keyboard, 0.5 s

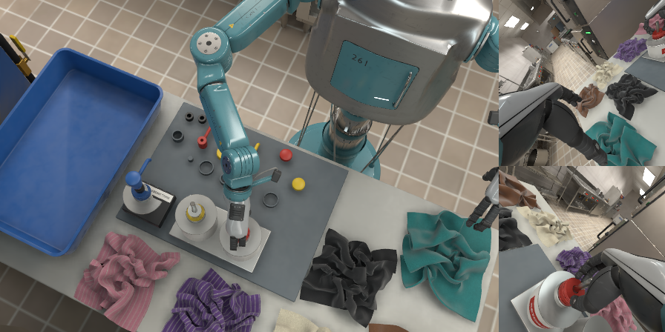R -20 1137 281, 0 100 -1, -15 -1 -99, 30, tips 11 23 123, 24 69 125, 6 67 123. L 502 954 306, 0 100 0, 43 0 90, 96, tips 15 12 123, 21 -106 124, 4 -106 125. Base. Camera 2198, 0 93 37, 100 0 0

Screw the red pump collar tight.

R> r21 s5 k1 q1 x17 thumb 0 5 -1 middle 0 -3 -1
